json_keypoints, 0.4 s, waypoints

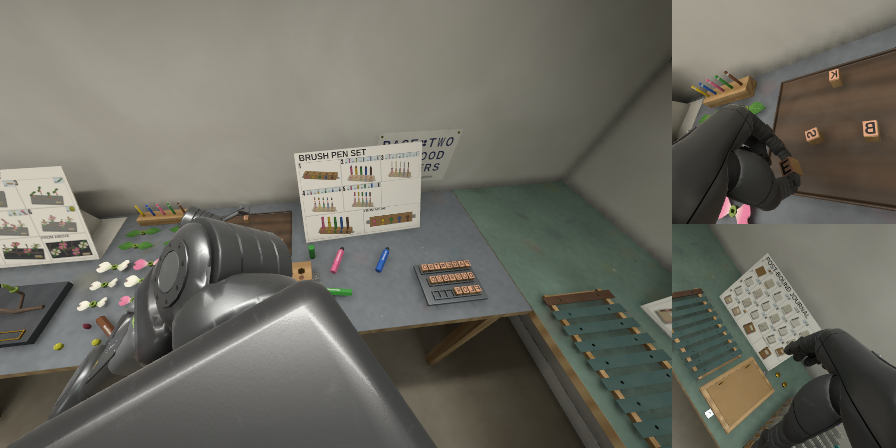R 441 -411 481, 0 0 -100, 100 0 0, 96, tips 15 -12 123, 21 106 124, 4 106 125, -13 107 122, -28 104 102. L -17 637 70, 0 0 -100, 6 -100 0, 5, tips 15 -32 124, 15 -61 125, 6 -44 71, -9 -40 63, -21 -40 57. Base. Head 57 48. Camera 31 65 670, 37 55 -75, 83 -55 0
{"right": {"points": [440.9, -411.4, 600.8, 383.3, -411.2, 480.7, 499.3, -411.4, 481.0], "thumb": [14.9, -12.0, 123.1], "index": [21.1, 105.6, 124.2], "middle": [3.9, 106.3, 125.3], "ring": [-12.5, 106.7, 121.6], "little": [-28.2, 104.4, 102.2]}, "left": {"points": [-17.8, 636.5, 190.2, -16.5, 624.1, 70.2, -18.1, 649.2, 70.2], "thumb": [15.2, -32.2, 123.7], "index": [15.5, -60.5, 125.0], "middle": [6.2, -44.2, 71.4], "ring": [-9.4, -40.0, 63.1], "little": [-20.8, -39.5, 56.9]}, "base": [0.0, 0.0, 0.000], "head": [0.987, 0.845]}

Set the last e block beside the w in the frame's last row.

{"right": {"points": [441.2, -411.6, 600.9, 383.2, -411.5, 480.8, 499.2, -411.6, 480.9]}, "left": {"points": [76.9, 573.3, 226.0, 74.8, 563.6, 106.0, 79.3, 583.1, 106.0], "thumb": [19.2, -63.6, 109.3], "index": [21.9, -30.1, 110.1], "middle": [6.3, -44.3, 67.4], "ring": [-9.9, -40.0, 59.5], "little": [-20.8, -39.6, 54.0]}, "base": [0.4, -0.6, -0.001]}
